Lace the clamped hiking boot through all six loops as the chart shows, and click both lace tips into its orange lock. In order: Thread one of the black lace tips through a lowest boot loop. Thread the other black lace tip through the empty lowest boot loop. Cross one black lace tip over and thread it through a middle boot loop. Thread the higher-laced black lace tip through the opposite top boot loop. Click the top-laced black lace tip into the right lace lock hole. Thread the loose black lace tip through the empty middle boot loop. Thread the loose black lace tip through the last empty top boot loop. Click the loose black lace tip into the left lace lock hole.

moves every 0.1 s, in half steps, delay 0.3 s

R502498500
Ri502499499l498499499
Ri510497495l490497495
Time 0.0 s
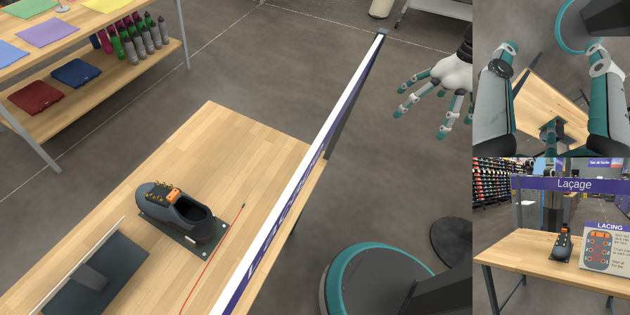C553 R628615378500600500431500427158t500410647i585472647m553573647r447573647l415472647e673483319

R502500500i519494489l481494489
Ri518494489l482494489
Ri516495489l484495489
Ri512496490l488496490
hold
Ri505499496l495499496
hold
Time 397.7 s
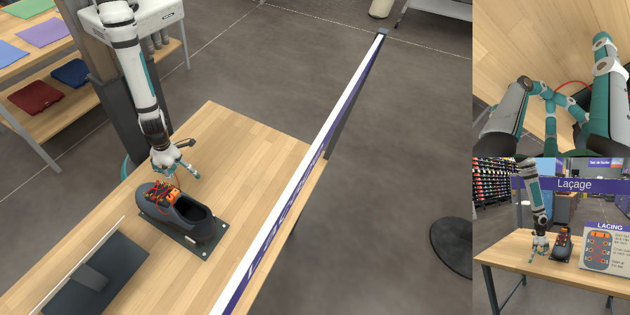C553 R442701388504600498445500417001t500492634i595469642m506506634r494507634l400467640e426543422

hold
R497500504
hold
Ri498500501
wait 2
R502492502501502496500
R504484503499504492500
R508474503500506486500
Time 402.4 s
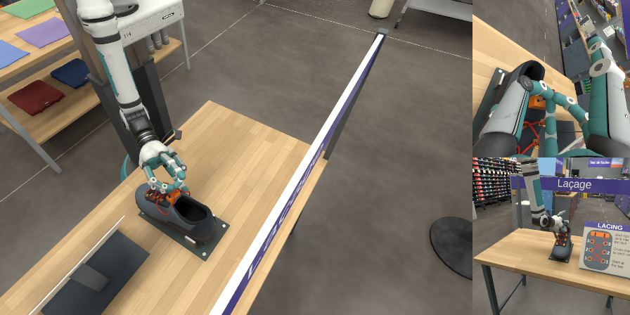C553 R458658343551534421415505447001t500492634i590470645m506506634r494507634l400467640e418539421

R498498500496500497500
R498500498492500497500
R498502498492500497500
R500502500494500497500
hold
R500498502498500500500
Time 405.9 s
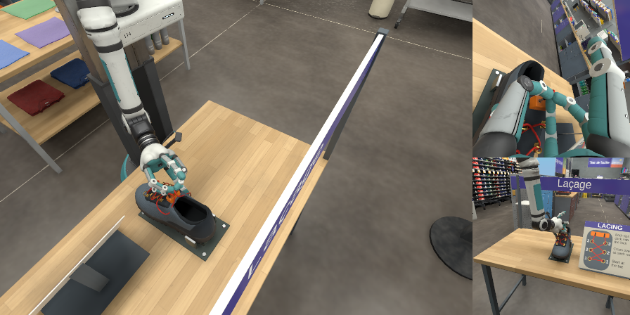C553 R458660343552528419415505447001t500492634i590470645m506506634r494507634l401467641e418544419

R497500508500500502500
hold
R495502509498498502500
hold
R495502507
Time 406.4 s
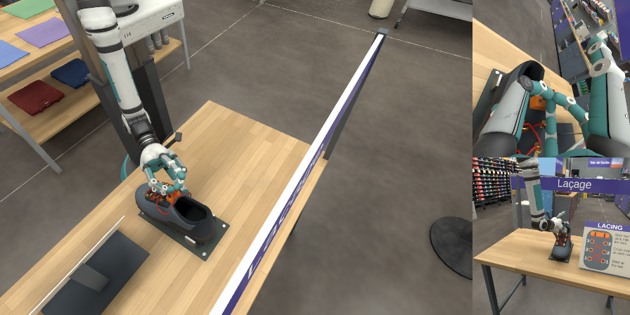C553 R458660343552528419415504447001t500492634i590470645m506506634r494507635l401467641e418544419

hold
hold
hold
R495502507502500502500
R495502509
hold
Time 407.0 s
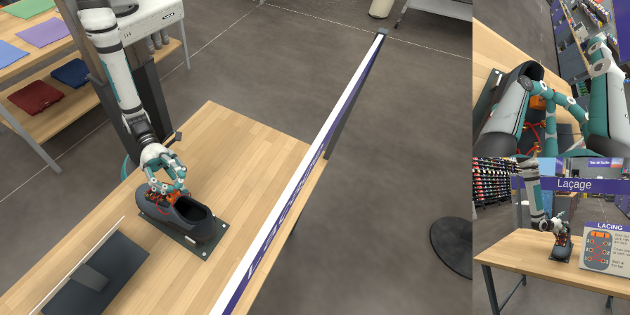C553 R458660343552527419416503446001t500492634i590470645m506506634r494507635l402467641e418544419

R494504511
R494504511
R494504511
R494504511
hold
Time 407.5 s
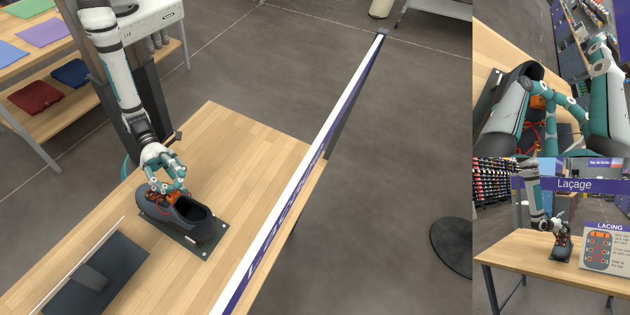C553 R458659344552528419416503446001t500492634i590470645m507506634r494507635l402467641e418544419

hold
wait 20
Rt500512490m491492492r507490490
R495506507
R495508509
R495510509
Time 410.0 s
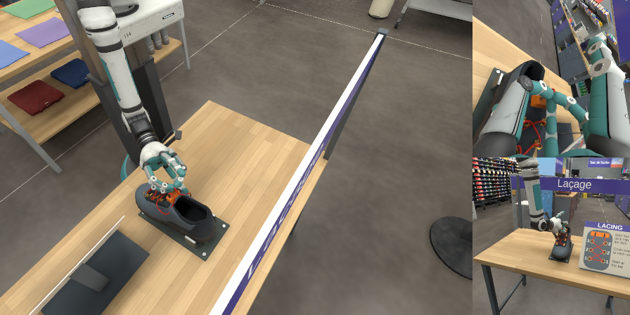C553 R458659344552528419416503446001t500492635i590470645m507505634r495508635l402468641e418543419

hold
R495510507
R495512507
hold
R495510505
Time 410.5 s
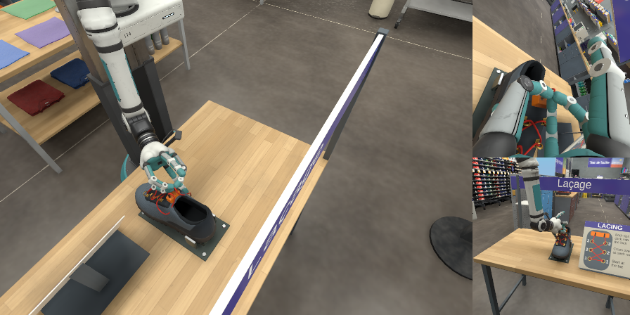C553 R458660344552527419416503446001t500492635i590470645m508505634r496508635l402468641e418544419

R495512505
R495512505
R495514505
hold
R495514505
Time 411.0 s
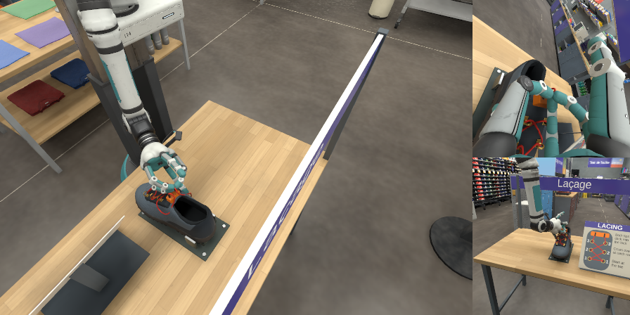C553 R458660345552527419416503446002t500492635i590470645m508505634r497508635l402468641e418545419

hold
hold
hold
R493514505
hold
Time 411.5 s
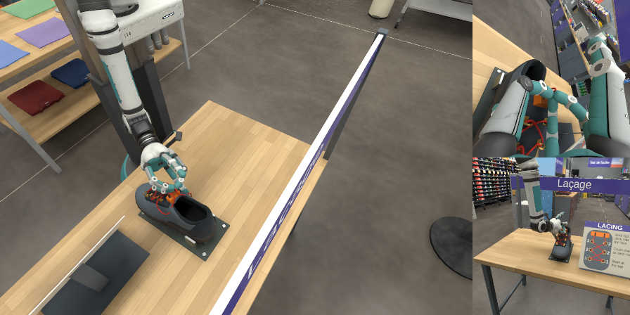C553 R458661344552527419416503446002t500492635i590470645m509505635r497508635l402468641e418545419

R493514507
R493514507
hold
R493514505
R493516505
hold
R493516505
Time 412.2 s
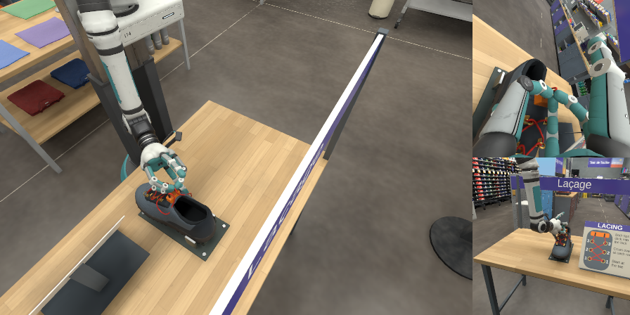C553 R458661345552527419416503446003t500491636i590470645m510505636r498508634l402468641e418545419

hold
hold
hold
R493508503
R495504503
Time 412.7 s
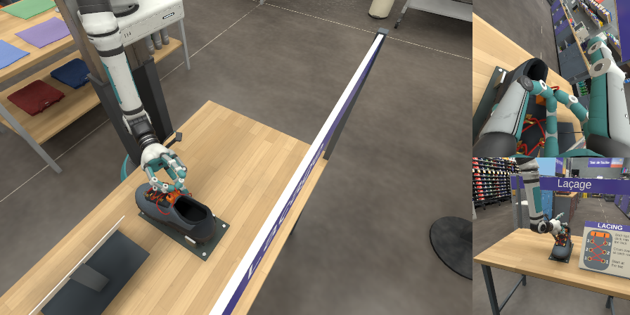C553 R457662345552527419416503446001t500491635i590470645m511506636r498504631l402468641e418546418

R496502501
hold
R496500501
hold
hold
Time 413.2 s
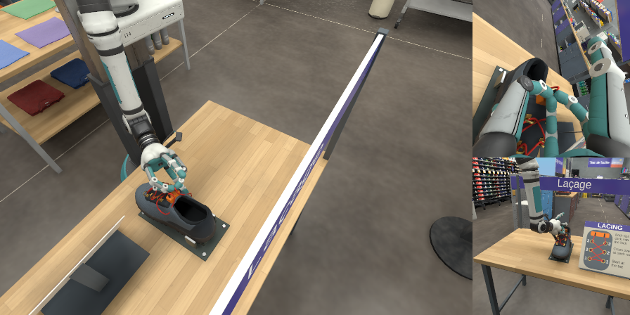C553 R457662345552528420416503446000t500491635i590470645m510506636r498503631l402468641e418546419

hold
hold
R498498500t500511491m490492491r503496496
Rt500509492m491493492r502497497
Rt500508493m491494493r502498498
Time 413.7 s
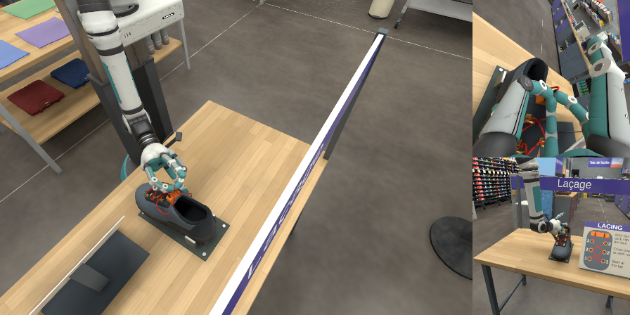C553 R457662345552528420416503446000t500491635i590470645m509506636r498503631l402468641e418545419

Rt500507495m492495494r501498499
Rt500506495i502500499r501499499l497499498
Ri504499497m493495494l496499497
Rt500505496i506498496m494495495l495499496
Ri507498496m494496495r501499500l495499496
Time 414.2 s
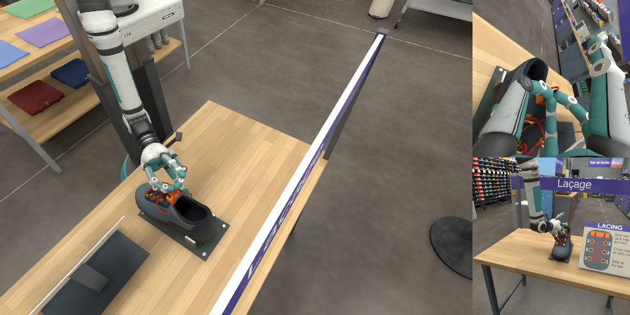C553 R457662345552528420416503446000t500492635i590470645m509507636r497504632l402468641e418545419

Ri507498496r501500500l494498496
Ri506498496l493498495
Rt500504497i503499498m495497497l496498497
R498498502t500501499i499500501m499499499r501500500l502501501
R498496502t500499500i497501502m501500500r500501500l505502504
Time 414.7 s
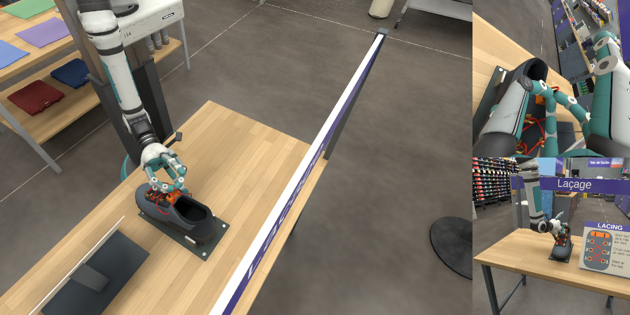C553 R457662345552528420416503446000t500491635i598468640m508507636r496504632l398467638e418545419

R498494502498500500500i499500501m500501499r499501500l502501502
R500490500t500497498i506498496m500503497r497504500l495498496
R500490500496500497500t500495498i511497492m501505498r495507501l493498494
R502490502496500497500i511497492m500504497l492497493
R502492502496500497500t500497499i508497493m500502498
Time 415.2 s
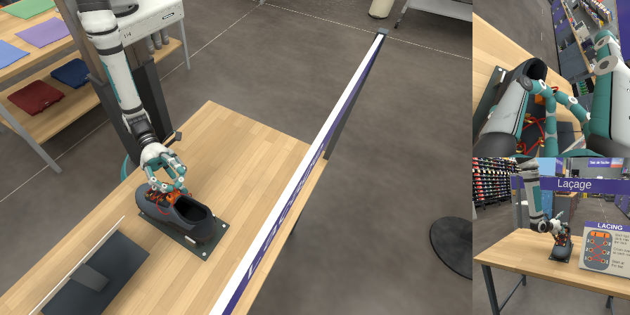C553 R457661345552528419416503446003t500490635i599468640m509508636r496505632l398467638e418545419

R502494500496500497500i505498495l493498494
Rr500501500l493498494
R498498502498500500500i504499496m499500500
Ri504499496l497499497
Ri504499496
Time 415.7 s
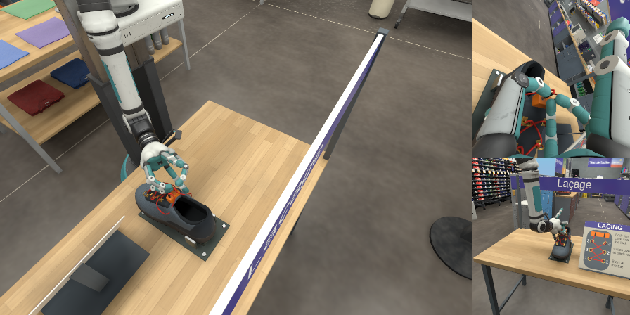C553 R458660345553525419416503446013t500485633i609464632m509512633r491511633l391465633e418545419

R500498502
hold
hold
R500500500
R500500498
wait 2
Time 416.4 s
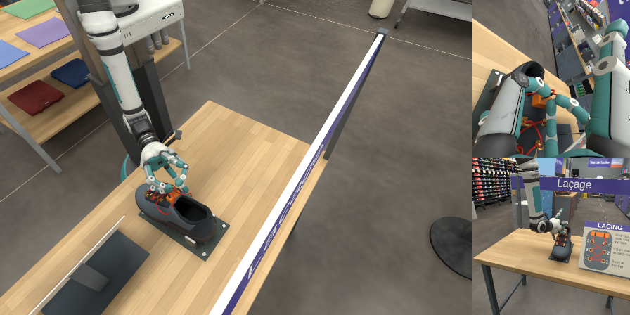C553 R458660345553524418416502446013t500485633i609465633m508512633r492511633l387464629e418545419

hold
Rt500504500m498497500r502497500
Rt500505500m497496500r503496500
Rt500505500m497496500r503496500
Rt500505500m497495500r503496500
Rt500505499m496495500r504495500
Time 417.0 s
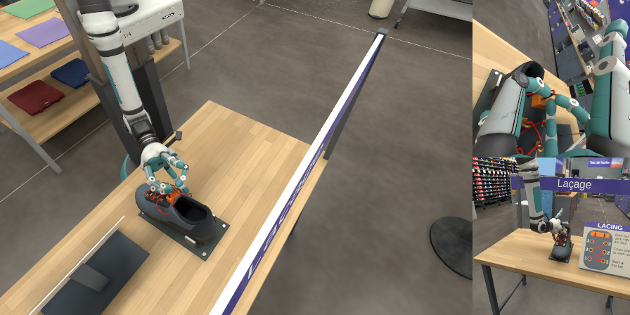C553 R458660344553524418416502446012t500486633i609465633m508511633r492511633l387464629e418546419

Rt500500499m495494501r501499499
Rt500502497i503499497m498499497r503497496l501500501
Rt500504496i500499500m497499495r503496495l506502505
Rt500504497i498501502r503497496
Ri498501502m497499497l506502505
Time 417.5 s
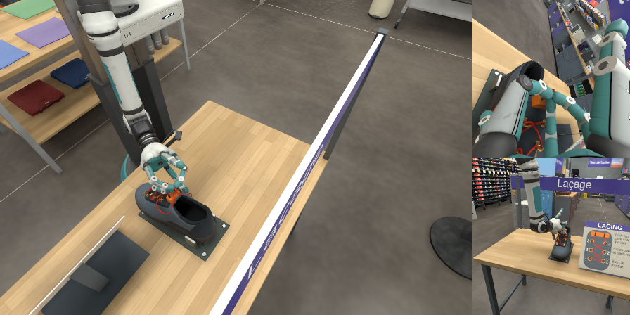C553 R458660344553524418416502446002t500491634i609465633m506505636r493508635l387464629e418546419

Rt500502499l506502505
Rt500501500i498501502l506502505
Rt500502499i498500502r503498498l506502504
Ri497501502m497499498r504497497l505501503
Ri497501502l504501503
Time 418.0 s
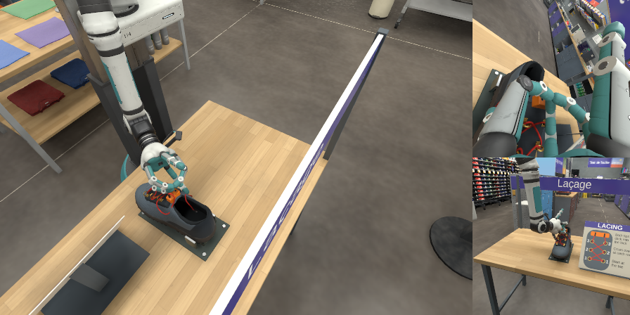C553 R458660344553524418416502446000t500493632i607466635m506505632r493507633l395466636e418546419

Rl505502503
Rt500501499m498500499r503499498
Ri504498497l500500499
Ri506498495
Rl497499498
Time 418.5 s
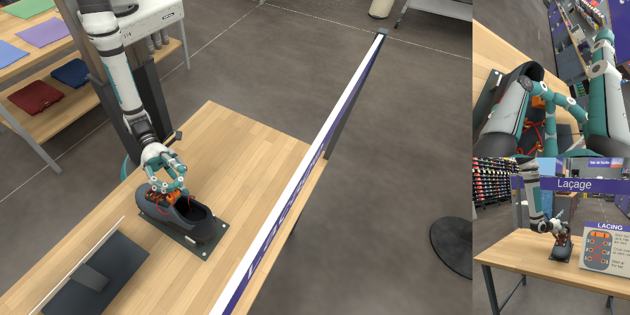C553 R458660344553524418416502446000t500494632i600468640m506505632r494507633l401468640e418546419

Ri505498496r502498498l497499498
hold
hold
Ri504499497l499500499
hold
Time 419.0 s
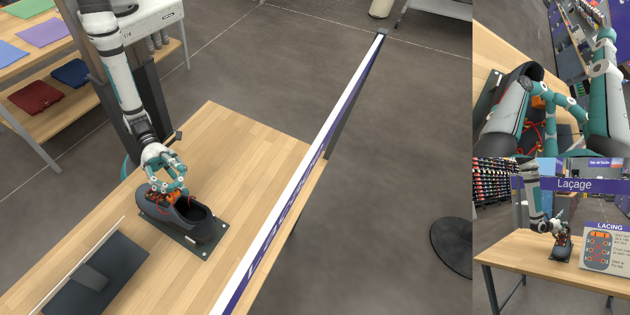C553 R458660344553524418416503446000t500494631i601467639m506506632r494507633l401468639e418546419

Rl499500500
hold
hold
hold
R500494510502498500500t500499500i501500499m499500500r502499499l499500499
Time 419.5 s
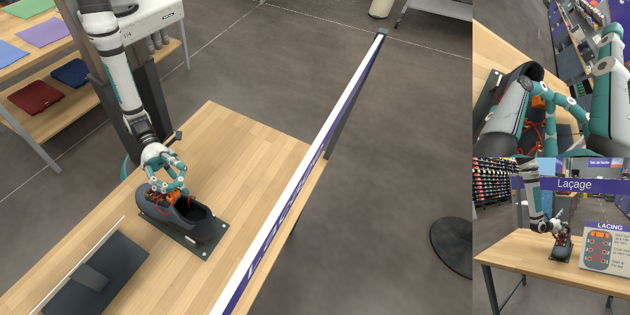C553 R458660344553524418416502446000t500494631i606466635m506506632r493507633l399467638e418546419

R503488519502496502500t500496500i503499497m501503500r500502499l495498496
R508482530504494503500t500493501i504499497m503506500r498504500l490497492
R514476541509490505500t500493501i508497493m503506500r497505500l490497492
R514474553520486513500
R515476561531480521500i504499496m500502500r499502500
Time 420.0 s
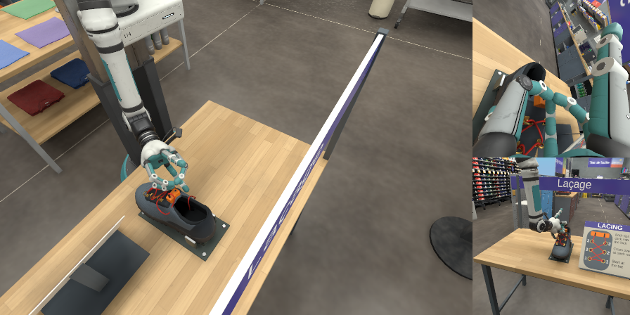C553 R458659346553525419416502445002t500492632i606466636m507506632r493507633l397467637e418544419

R514478563534474528500m500501500r500501500
R515484559532468531500i502500498
R515490547525466536500i502499498
R515496535518464537500
R516500527515462537500i503499497
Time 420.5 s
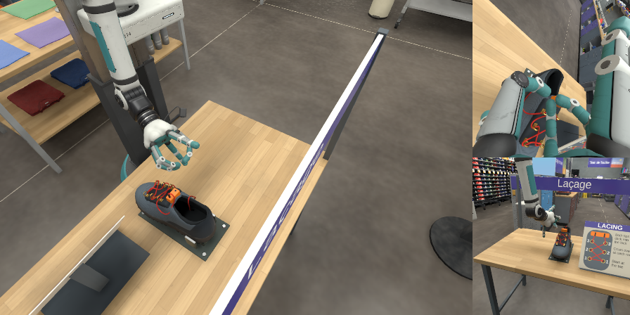C553 R463654362560552439427503432014t500485633i610464632m509512632r491512633l388464630e417526429

R513502522511462536500
R512502516505464535500
R510502512499464530500
R509504507498464528500
R509506507496462528500
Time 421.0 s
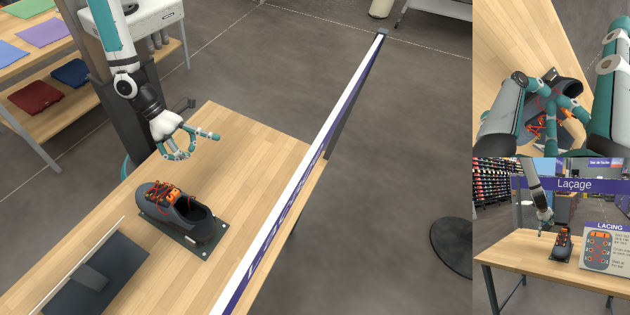C553 R467654371553578467455493411014t500485633i611464631m509512632r491512633l388464630e417517438

R509506505495462530500
R509506505495464530500
R508506503494466527500
R508506503494466527500
R506506501493466529500
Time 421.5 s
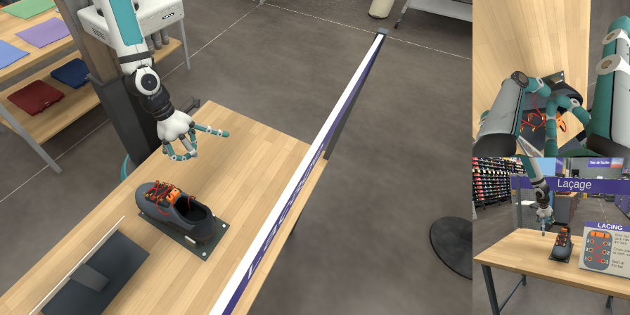C553 R469656373539590479491482402014t500485633i611464631m509512632r491512633l388464630e421517439

R506506499491468531500
R507506495489468531500
R507506495489468533500
R505508493488466537500
R505508491486464538500
